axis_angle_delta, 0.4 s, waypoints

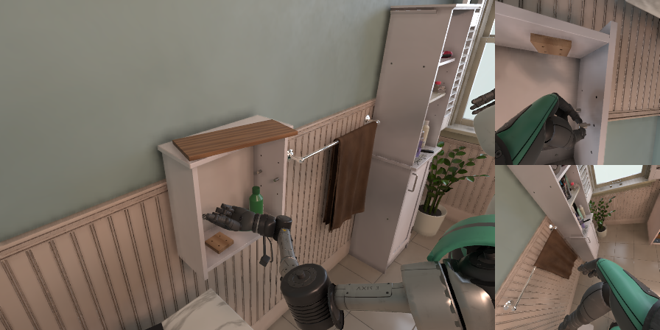R 245 -481 431, 74 36 -57, 12 -90 -41, 96, tips 15 -12 123, 21 106 124, 4 106 125, -13 107 122, -28 104 102. L 665 277 168, 37 76 53, -86 6 51, 0, tips 16 -37 124, 17 -59 126, 6 -45 65, -10 -42 57, -22 -41 52. Camera 46 685 704, 66 -60 -45, -68 -73 -2

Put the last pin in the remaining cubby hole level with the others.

right position: 0.0 0.0 0.0; rotation: 0.08 -0.03 1.00 0.1
left position: 0.0 0.4 0.1; rotation: 0.84 0.55 0.00 2.1; gripper: 0.0; thumb: 0.1 -0.9 -0.3; index: 0.1 0.9 -0.3; middle: 0.0 0.0 0.0; ring: 0.0 0.0 0.0; little: 0.1 0.1 0.1
